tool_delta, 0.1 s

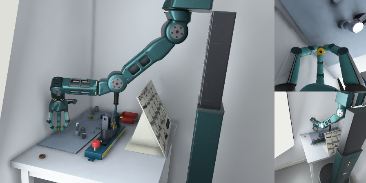R -356 515 1165, 0 100 0, 27 0 -96, 19, tips 0 -17 151, 16 9 152, -16 9 151. Base. Camera 563, 2 25 97, 100 -8 0

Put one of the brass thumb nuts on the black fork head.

R500500489500500500485t500512494i483490491m515492491 B500500500
